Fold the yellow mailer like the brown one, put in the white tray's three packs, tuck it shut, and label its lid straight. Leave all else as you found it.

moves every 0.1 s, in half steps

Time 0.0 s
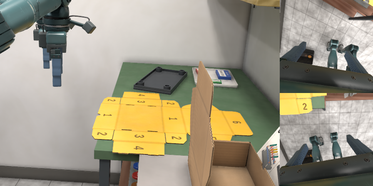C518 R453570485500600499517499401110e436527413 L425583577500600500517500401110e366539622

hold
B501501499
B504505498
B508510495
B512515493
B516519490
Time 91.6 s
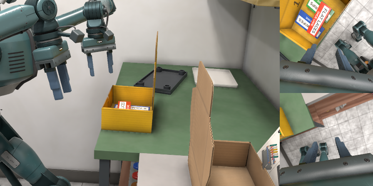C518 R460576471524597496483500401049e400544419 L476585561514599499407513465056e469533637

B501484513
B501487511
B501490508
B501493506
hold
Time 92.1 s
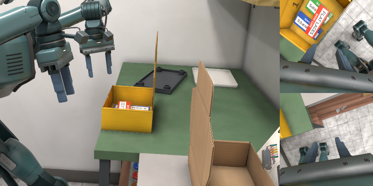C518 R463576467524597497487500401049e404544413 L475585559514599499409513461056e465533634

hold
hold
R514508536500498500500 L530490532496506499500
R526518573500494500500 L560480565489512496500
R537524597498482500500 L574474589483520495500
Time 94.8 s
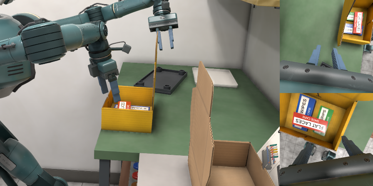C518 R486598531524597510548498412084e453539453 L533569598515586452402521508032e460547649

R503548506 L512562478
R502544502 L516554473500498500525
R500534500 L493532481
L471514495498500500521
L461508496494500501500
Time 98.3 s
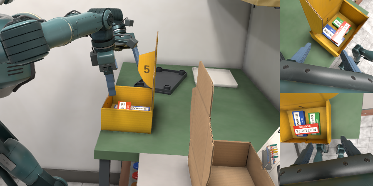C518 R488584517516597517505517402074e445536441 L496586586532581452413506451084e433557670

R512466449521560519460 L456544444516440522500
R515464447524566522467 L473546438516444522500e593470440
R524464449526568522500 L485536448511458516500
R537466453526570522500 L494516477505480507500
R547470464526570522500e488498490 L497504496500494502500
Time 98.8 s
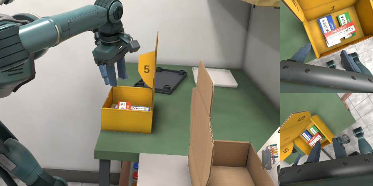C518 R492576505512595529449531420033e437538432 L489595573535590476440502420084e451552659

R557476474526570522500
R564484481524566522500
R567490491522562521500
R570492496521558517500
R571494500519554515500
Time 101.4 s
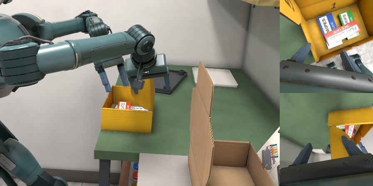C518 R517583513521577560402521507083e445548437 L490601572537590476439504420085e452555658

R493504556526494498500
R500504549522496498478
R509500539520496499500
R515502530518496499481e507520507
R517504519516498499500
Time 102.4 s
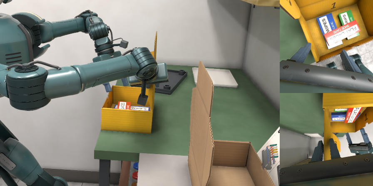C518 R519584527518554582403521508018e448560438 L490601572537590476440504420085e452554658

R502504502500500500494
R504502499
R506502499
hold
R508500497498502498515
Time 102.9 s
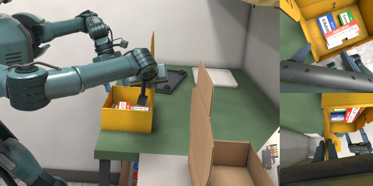C518 R518584527517554583402520507010e448560438 L490601572537590476439504420085e452554658

R509496490496502499500
R505492479486504500533
R496492466474506502500
R494484452476506502531 L497514505499506506500
R497468434488504500500 L496480515499516506500
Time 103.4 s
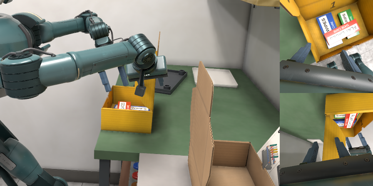C518 R518581519520565573402521508047e446553436 L490601573536590475438503422084e451554659

R495442434 L500456536497532505516
R488408453497502496500 L508450560494552499500
R488392476490506489500e479440495 L516466574494564499500
R490390488478514479500e476424502 L527482575494570499500
R491394495469520471500e471416509 L535492561493572497500
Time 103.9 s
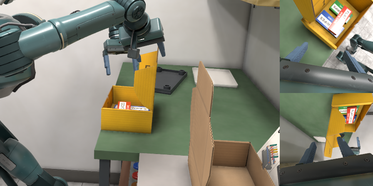C518 R515554508533571562407533512060e439540433 L494592590515589456406499467100e437557668

R496394515461526462500e474404525 L554502530493572497500
R505408542456530457500e482398550 L564516493493564497500
R519440576454532453500 L544528460496542499500
R529474603453532451500 L517532446500522498500
R534492620458530452500 L504520463
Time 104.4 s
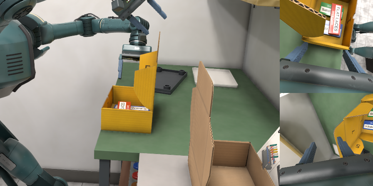C518 R520536526575564516434575512060e436513451 L504597585495587450400499508100e450559660

R536504618463528458500
R532506604470522468500 L500502500
R524506581481514481500
R513506542492506491500
hold
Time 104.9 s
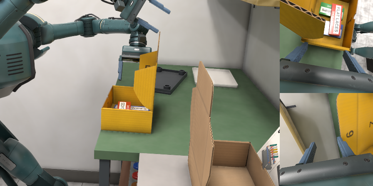C518 R526536547588547493453588504060e442507485 L504597584496587450400500508100e450559660

hold
hold
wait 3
L500502502
hold
hold
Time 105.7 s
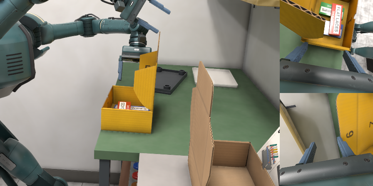C518 R526537547588547493453588504060e442507484 L504597585496587450400500508100e450559660

R502500500 L500502498
R514506500 L497512492
R526512500 L496526488
R520518499 L497538492e500506500
R504520499 L499542496e498508502
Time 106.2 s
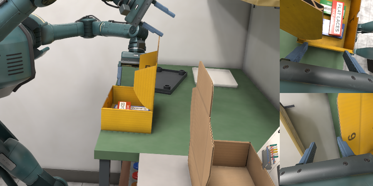C518 R530539547588547493453588504060e444509485 L504603583496586450400500508100e450560660

R482512501 L500526500e500506500
R468512503e483486497 Le500506500
R464516502
R464520502
R470528503
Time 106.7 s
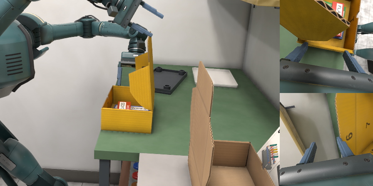C518 R520540547589546494454589504058e440506484 L504603583496586449400500508100e450560660

R476538502
R482548501
R486556500499500506500
R494564499500500512500
R498554500501500518500
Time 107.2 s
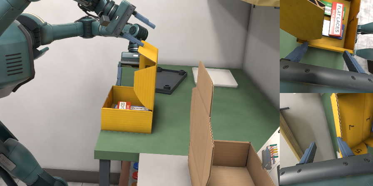C518 R515550548586550494450587504059e440506483 L504603582496586448400500508100e450560660

R502548500501500532500
R510550498502500546500
R516552499503500556500
R518554499504500562500
R514550500504500562500
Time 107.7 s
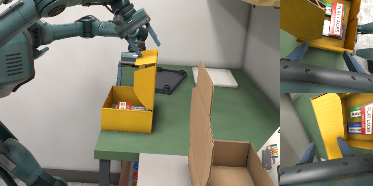C518 R517562548553584496416554506060e449515484 L504603582496586449400500508100e450560660

R506544499504500560480
R486538500504498550500
R468534503502498538500
R476522502502500522500
hold
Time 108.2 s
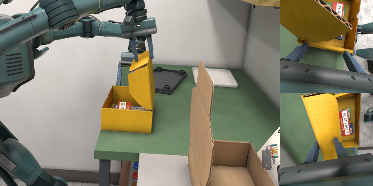C518 R512569548521598499403521507040e455525490 L504603582496586449400500508100e450560660

hold
hold
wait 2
R482520501499500504500
R460532503499500508500
R452540504501500504500
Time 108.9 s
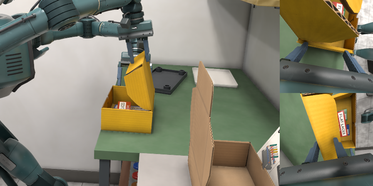C518 R509571548519598498402519507040e455525488 L504603583496586448400500508100e450560660

R454542504500500498500
R456548503499500494500
R458552503498500490500
R464556502498500486500e493490483
R470558503499500484503e494490491
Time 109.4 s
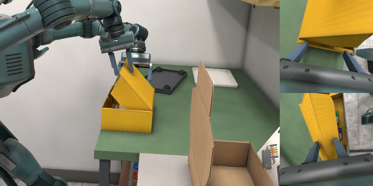C518 R496581549525597498404526507041e453522481 L504603583496586449400500508100e450560660

R480556501500500486500e497496496
R486552500498500488506
R490546500498500490500
R494542499499500492508
R498536500499500494500
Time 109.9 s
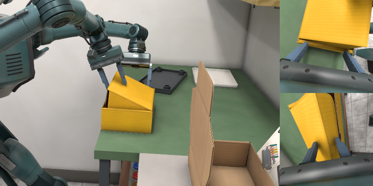C518 R490594550538593497408538507050e453522481 L504603583496586449400500508100e450560660

R500532500499500496513
R492524499500500498500
R482516501
R484520501
R490526502
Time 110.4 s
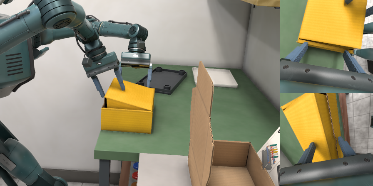C518 R487600550541591497409541507065e454523482 L504603582496586449400500508100e450560660

R496530501
R498530502
R500528502
R502524500
hold
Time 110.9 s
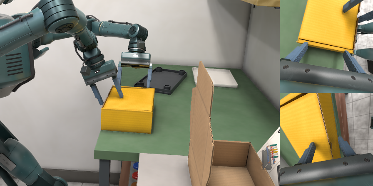C518 R486606550541591497409541507064e455525484 L504603583496586449400500508100e450560660

R502510500
hold
hold
R504468487 L500504502504498501500
R509430468500500502500 L500486502504494501460
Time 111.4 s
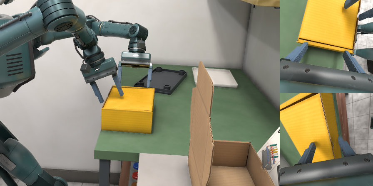C518 R487602548541591497409541507064e454524482 L504602583496586449400499507100e450560660

R515422435502500498500 L500476500506488499460
R518440404499500494500e462470405 L500476498504482499460
R523466383498502490500e457480398 L500484498504480501460
R524488374498502488467e456496394 L500486500504478501460
R526498374498502486500e452510394 L502484500504476501460
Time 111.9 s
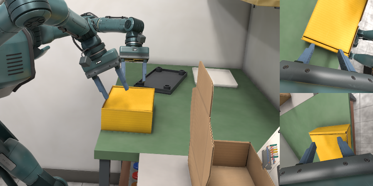C518 R492591522547588496412547507060e444518456 L504597583504588453400499491065e449558661

R525498372497502482500e444518396 L502484500504476501460
R526498374497502482500e437524401 L502486500504476501460
R525498372499502480500e432534406 L502486500504476501460
R525498372499502480500e426542409 L504486497504476501462
R525498372497502480500e425560413 L504486497504476501500
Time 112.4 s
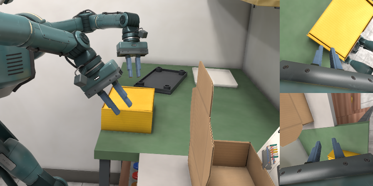C518 R499590483563577494423564507031e425526428 L505592582515590459406499465015e449555661

R525498372497502480500e422576422 L506488497504478501500
R525498372499504480500e420582432 L508488497504480501500
R525498372499504480500e420578446 L509490494502482502500
R525498372497502480500 L511492494502486500500
R525498372497502482500 L508498497502492500500
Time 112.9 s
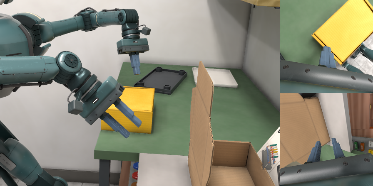C518 R506589447576564491436577507031e403547411 L507589581521591464413500450000e451552659

R525498372497502484500 L502500500
R524498374497502484500
R523496372500502486500
R525496370498502490500
R526496374
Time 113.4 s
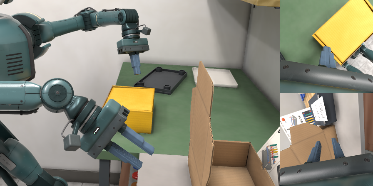C518 R512589415583555489445583507031e392556409 L507589581521591465414500449000e451552659

R521496393500500498500
R516498414500500498500
R510498450
hold
hold
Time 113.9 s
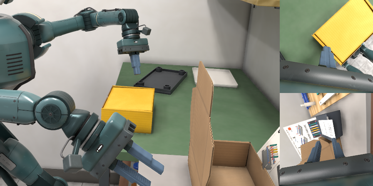C518 R515589396583554490446584507031e395555409 L507590581521591465414500450000e451552659

hold
hold
hold
R522542488
R547580476
R561572476
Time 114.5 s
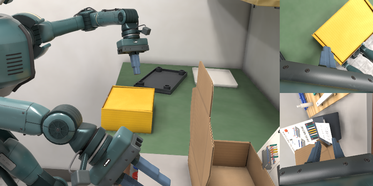C518 R520597394583555490446584507031e401555410 L507590581521591465414500449000e451552659

R560536484500500500469
R535508492
R508494497
R496486499
R496486501
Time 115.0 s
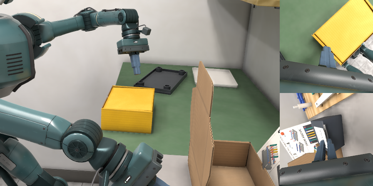C518 R528600391583554490446584507003e410556412 L507590581521591465414500450000e451552659

hold
R498496502
hold
R498500502
R494496503e494488501
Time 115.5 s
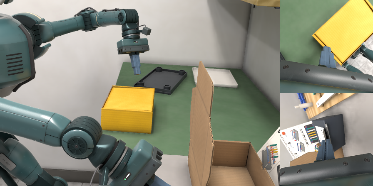C518 R528599392583554489446584507000e409555412 L507590581521591465414500450000e451552659

R472470505e468484493
R447438509e435494485
R428432520e416506484
R423440537
R439456571
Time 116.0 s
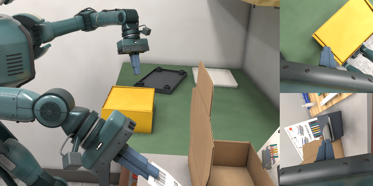C518 R515587395583554489446584507000e392556409 L507590581521591465414500450000e451552659

R460474602
R480488621500498500500
R489496628
R493498627500498500500
R492498625e533476503
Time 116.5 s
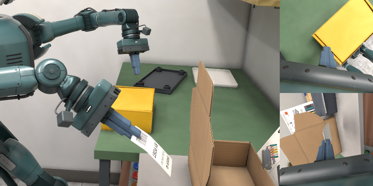C518 R507581428584554490447584506000e390556409 L507590581521591465414500450000e451552659

R492498625502498498500e544468507
R492498625e557458513
R492500625500498500500
R493500627500498500500
R492498625
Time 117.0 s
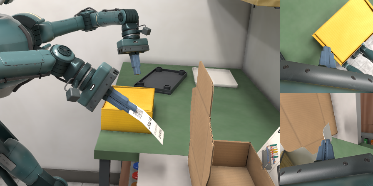C518 R505581460585552491448585505000e408545413 L507590581521591465414500449000e451552659

R492496623502498500500e594450551
R492498623e598450567
R492498623500498498500e598456577
R492498625e596462589
R494498625500498500500e590468601
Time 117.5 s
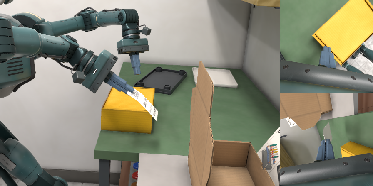C518 R503580498586551492449586505000e435533432 L507590581521591465414500449000e451552659

R493498627500498500500e581474610
R492498625e570480616
R492498625500498498500e559486620
R490500623e546492620
R488508622
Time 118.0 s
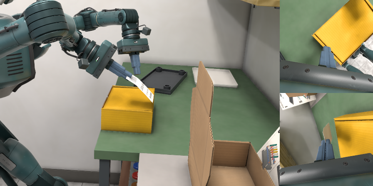C518 R501579533586550493450587504000e453528465 L507590581521591465414500449000e451552659

R486522608500498500500
R475556569
R466582530
R469586507
R480570501
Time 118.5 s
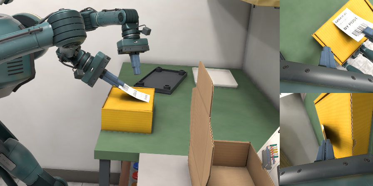C518 R494595549586550493450587504000e460536485 L507590581521591465414500450000e451552659

R490540500
R496512501
hold
hold
L507506454
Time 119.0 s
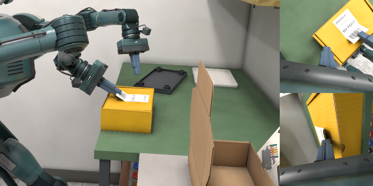C518 R493600549587549493451587504000e461539487 L507590581521591465414500450000e451552659

L515514406e559488441
L520518377e573484417
L520522377e568486410
L511538405e551504427
L505552444e529516457
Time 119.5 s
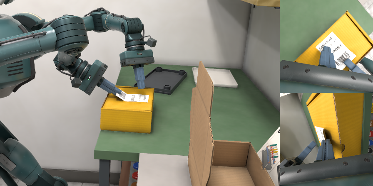C518 R493600549587550493451587503000e461539487 L511596552520592465414500450000e467550639

L502546477
L501532494
L500522498
hold
hold
R502502500500500502510
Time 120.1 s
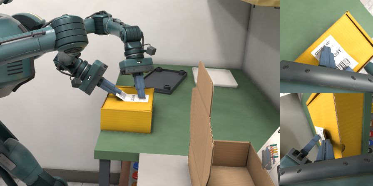C518 R493600549587550493451587504000e461539487 L512601550522591464414501449000e469552637

R502502500500500502509
hold
hold
R489488496500500500500
R470466489
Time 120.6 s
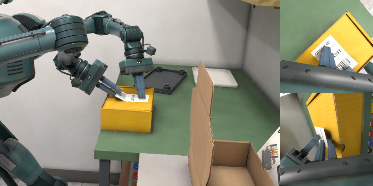C518 R492599549586550494450587503009e461538487 L512601550522591464414501449000e469552637

R462448476
R470444454
R485452448500500500540 L498510498
R495466456500500500540 L494488499
R499478468500500500540 L476480500
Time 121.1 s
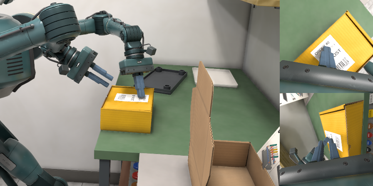C518 R485586539586550494450587504021e457530475 L511600549521591465414500450000e469552637

R499478470500502500539 L452486504
R499480470e485482468 L450510506
R501482469 L474530504
R501480469 L490532502
R499480472
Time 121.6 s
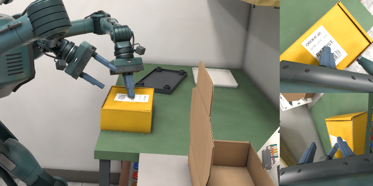C518 R484580530586550493450587504060e453526465 L503601550522591464414501449000e467552641

R500486478 L496508501
R502496489 L492486501
L476478502
L452486504e489484510
L450512504
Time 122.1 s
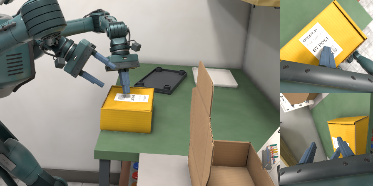C518 R485578527586550493450586504060e451526461 L497598551521591465414500449000e465550642

L472532503
L492534501500500502500
hold
hold
hold
L498520498
